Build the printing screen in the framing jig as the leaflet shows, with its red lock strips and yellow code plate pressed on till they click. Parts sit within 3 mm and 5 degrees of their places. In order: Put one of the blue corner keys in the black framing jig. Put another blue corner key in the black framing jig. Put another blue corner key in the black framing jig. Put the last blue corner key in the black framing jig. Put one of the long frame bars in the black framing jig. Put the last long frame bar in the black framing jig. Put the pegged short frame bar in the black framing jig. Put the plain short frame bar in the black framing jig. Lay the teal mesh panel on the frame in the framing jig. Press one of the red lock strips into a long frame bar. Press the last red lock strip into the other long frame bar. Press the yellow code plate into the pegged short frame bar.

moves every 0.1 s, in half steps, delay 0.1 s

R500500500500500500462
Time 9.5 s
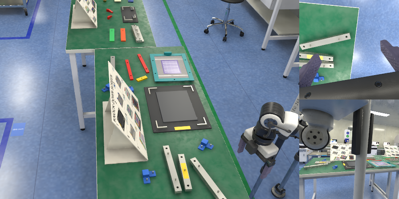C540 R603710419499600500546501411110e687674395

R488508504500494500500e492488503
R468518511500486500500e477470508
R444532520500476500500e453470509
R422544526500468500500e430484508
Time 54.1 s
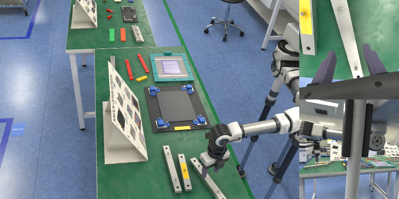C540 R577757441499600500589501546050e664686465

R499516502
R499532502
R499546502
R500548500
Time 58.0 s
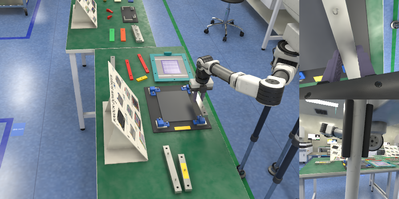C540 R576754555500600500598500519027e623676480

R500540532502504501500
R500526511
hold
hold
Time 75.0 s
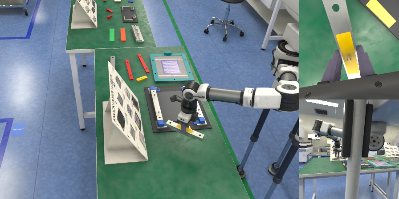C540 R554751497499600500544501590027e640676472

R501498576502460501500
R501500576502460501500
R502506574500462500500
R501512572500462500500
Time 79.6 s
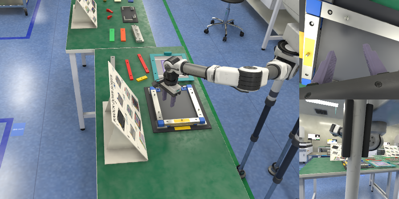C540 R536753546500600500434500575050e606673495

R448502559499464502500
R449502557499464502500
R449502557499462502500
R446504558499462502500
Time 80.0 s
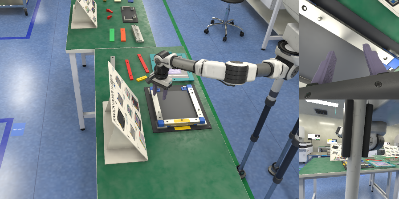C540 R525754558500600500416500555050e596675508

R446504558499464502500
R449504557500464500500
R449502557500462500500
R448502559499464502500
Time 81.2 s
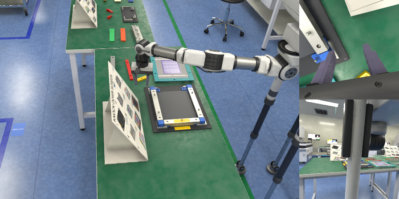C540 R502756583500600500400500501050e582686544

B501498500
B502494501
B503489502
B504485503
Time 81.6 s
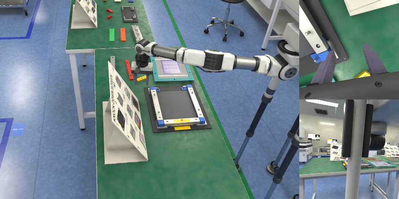C540 R501755584500600500400500501050e581686544

B504481503
B505477504
B506473505
B508470505
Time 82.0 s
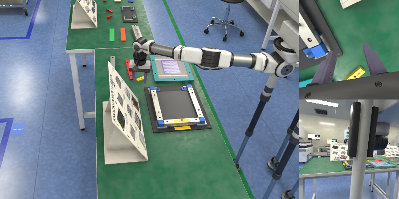C540 R498755589500600500400500501050e578686550

B508467506
R500500500 B509464506
B510461507
B510458507
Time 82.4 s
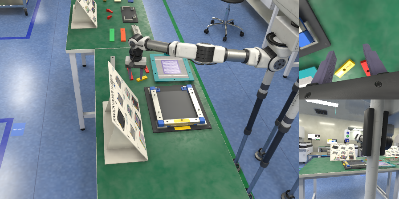C540 R492755598500600500400500499050e573686560

B510457508
B511456508
B511455508
B511454508
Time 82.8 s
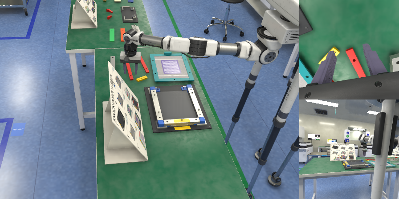C540 R484755609500600500400500497050e566686573

B511454508
B512454508
B511455508
B511456507
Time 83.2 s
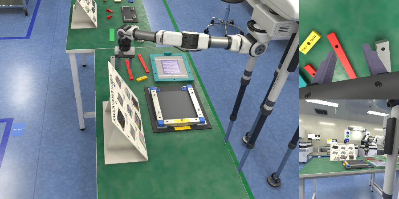C540 R476755620500600500400500495050e557686587

B510458507
B510460507
B509462507
B509465506
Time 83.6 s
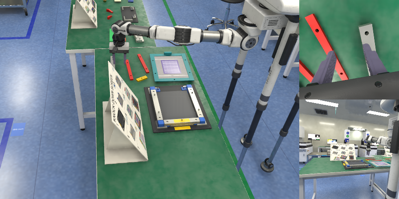C540 R466755633500600500400500492050e549686600

B508468505
B507471505
B506475505
B505479504
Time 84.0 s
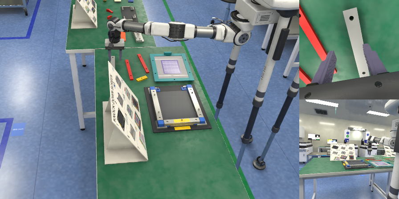C540 R459755641500600500400500491050e543686610

B504483503
B503487502
B502491501
hold
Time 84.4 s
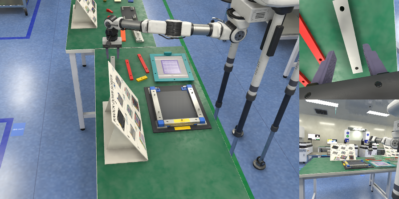C540 R455755646500600500401500490050e540686616

hold
hold
R501518498
R501538498502500501500
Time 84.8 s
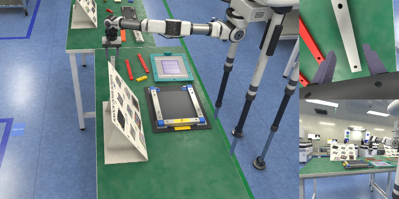C540 R455755647500600500401500490050e539686617

R502554496
R500554496
R501548498502500501500
R500536500
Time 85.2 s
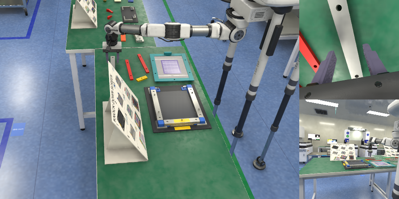C540 R455765646500600500401500490050e539690616

R500520500
R500506500
hold
R500500500500500500464
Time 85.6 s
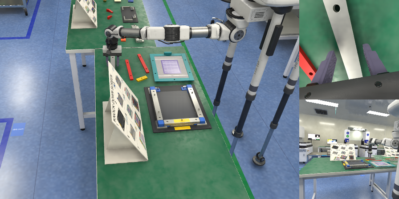C540 R455770646499600501401499489050e539693616

hold
R500502500
R500502500
hold
hold
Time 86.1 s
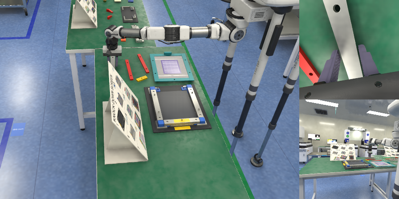C540 R455770646499600501401499489028e539693616

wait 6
R501500503
hold
hold
hold
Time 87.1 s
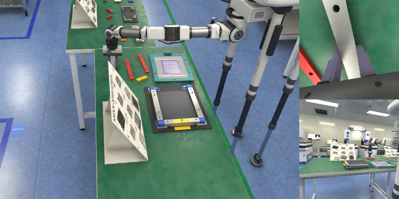C540 R455770646499600501401499489027e539693616

R500480500500502500500
R503458499500506500500
R510428491500518500500
R526416485500530500500
R550426468500536500500
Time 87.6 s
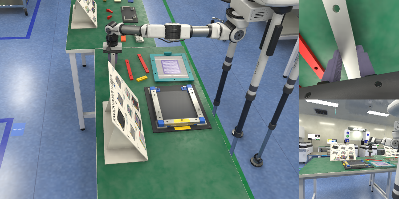C540 R456762646499600501400499495027e540688614

R572450456499538497500
R587474447499540497500
R592490445501540498500
R595498442501540498500
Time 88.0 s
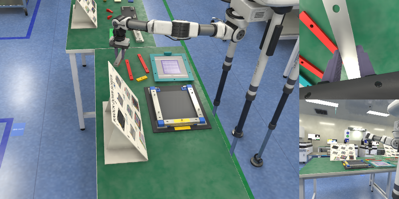C540 R469751638499600500403499523027e548677596

R595500442501540498500
R595500442501540498500
R595500442501540498500
R594500444500540500500
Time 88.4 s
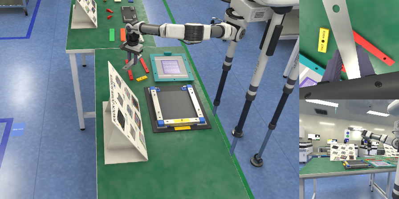C540 R489751626499600500413499549027e563671578

R594500444500540500500
R594500444501540498500
R594500444501540498500
R594502444501540498500e596514444
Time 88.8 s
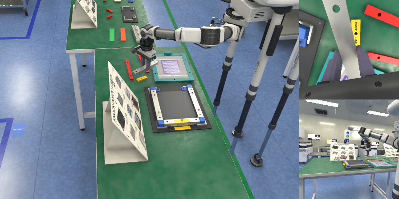C540 R509751614499600500431499572027e581667565

R593500443500540500500e603530445
R593500443500538500500e607522455
R593504443501538498500e606508468
R586522449501540498500e597514475
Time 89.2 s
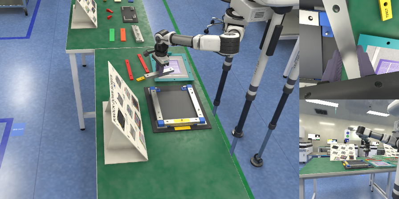C540 R528751603498600500454499589027e602671555

R575542455500538500500e580518483
R548552472500530500500e548526487
R523546486500520500500
R508528497498512499500
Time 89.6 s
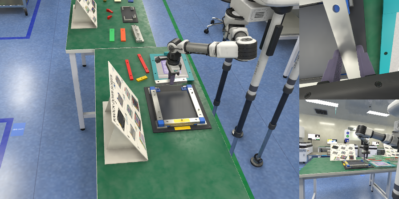C540 R543758593499600501479499598027e619674550

hold
R500500500500500500500
hold
hold
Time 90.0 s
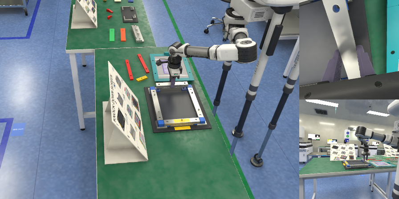C540 R544762593499600500484500599027e619676550

R497502501
R496506500501500498500
R496512500
R498516499
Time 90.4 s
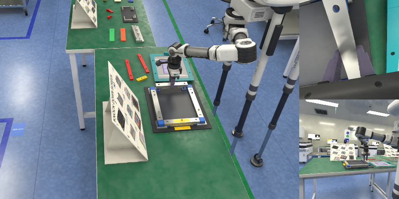C540 R544763593499600501484499599027e618677550

R500516500
R500514500
R499514502
R499512502
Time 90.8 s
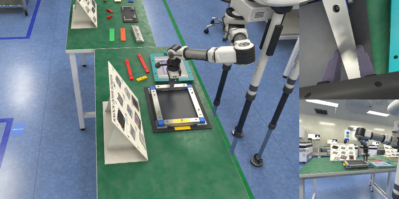C540 R543766593500600501484499599027e617679550

R500508500
R500504500500500500515
hold
hold
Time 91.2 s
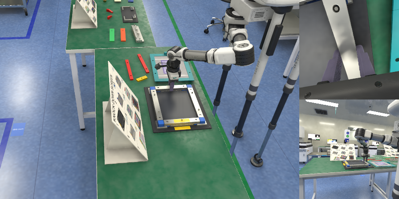C540 R543768593500600501484499599027e617680550

hold
hold
hold
hold
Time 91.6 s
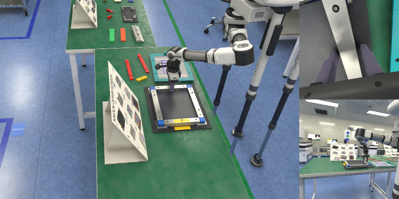C540 R543768593500600501484499599042e617680549

hold
R500480500
R499460502500500500494
R499440517
R500434541
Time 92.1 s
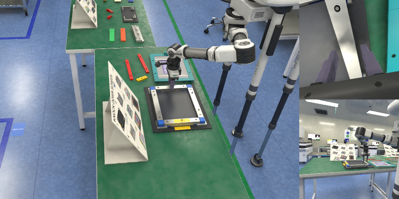C540 R543763594500600501484499599042e617677550

R499448571
R497472596500502500500
R497490607
R498500611
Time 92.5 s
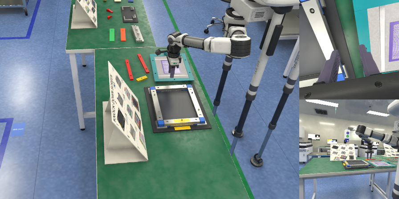C540 R543754610500600501485499599036e611671552

R498504611
R498504611500502500500
R499504612
R499504612
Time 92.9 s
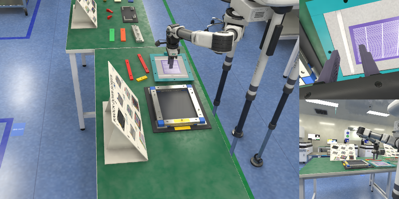C540 R543754633500600500485500599036e592670558

R498506611502502501500
R498506611
R498506610
R498506610500502500500
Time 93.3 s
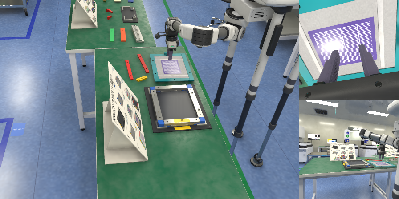C540 R542755656500600501486499599036e571671571

R498506610
R498506605
R500504584502502501500
R499502560
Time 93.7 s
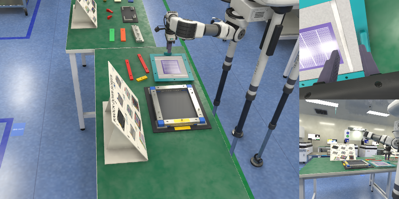C540 R542757678500600500487500599036e553673590

R499502530
R500502511
R500500500
hold
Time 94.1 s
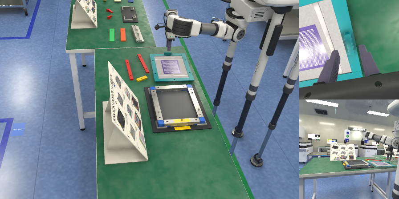C540 R542757684500600501488499599036e549674597

hold
hold
R499514502
R499528502
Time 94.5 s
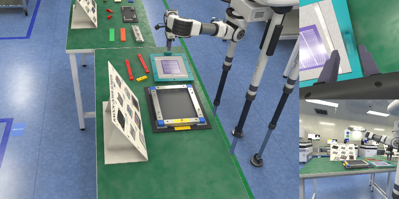C540 R542757684500600501488499599036e549674597

R499540502
R498542499
R500536500
R500528500
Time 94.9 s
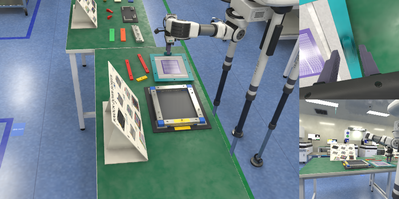C540 R541765684500600501488499599036e547677598

R502516501
hold
hold
R498500499498500499464
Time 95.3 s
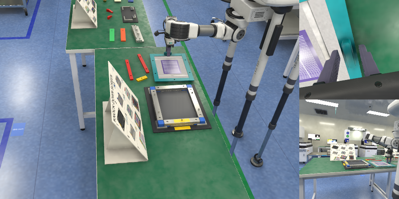C540 R542768684500600501488499599036e546679599

hold
R500502500500500500500
hold
hold
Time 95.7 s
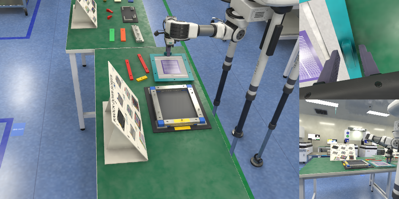C540 R542768684500600501488499599032e546679599

hold
hold
hold
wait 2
R500478500
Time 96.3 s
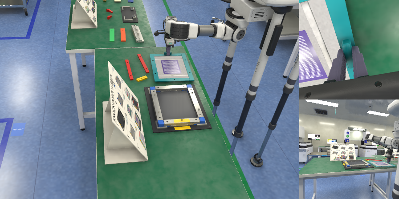C540 R542768684500600501488499599013e546680599

R499456497
R501428483
R500416463e536462454
R500430431498498499500e553470429
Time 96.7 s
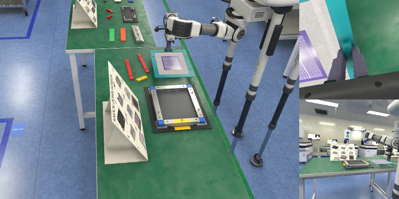C540 R542758682500600501488499599013e549675596

R503460404e568480413
R502484389e581482408
R502494384498498499500e588490411
R502498384
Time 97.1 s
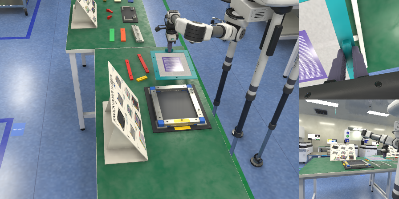C540 R542750662500600501487499599013e563670579

R502500384498498499500
R502500384
R502500384498498499500
R502498384
